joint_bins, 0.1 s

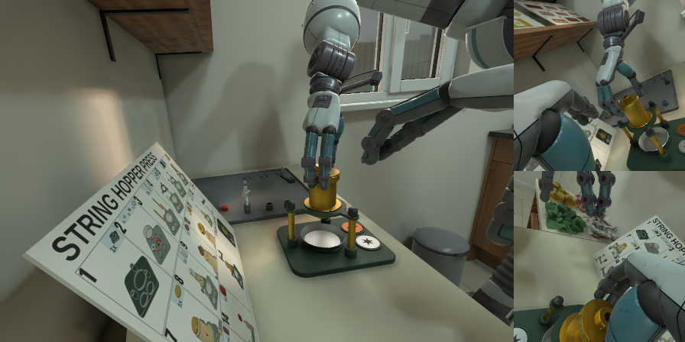R joints 141 32 -142 121 69 -16 42, 593 -28 183, 1 -1 -100, 53 85 0, 71, tips 21 13 153, 34 104 155, 9 104 155. L joints -20 110 15 133 44 2 40, 536 192 234, 26 -36 -90, -51 73 -45, 119, tips 21 14 152, 30 -130 154, 6 -130 154. Torso joints 516. Base. Camera 742 435 344, -1 -95 -30, -100 4 -7

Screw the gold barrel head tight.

128 127 127 126 163 131 88 151 128 128 128 128 128 128 128 128 128 129 128 128 128 128 128 128 255 128 128 128 128 128 128 128 128 128 128 128 128 128
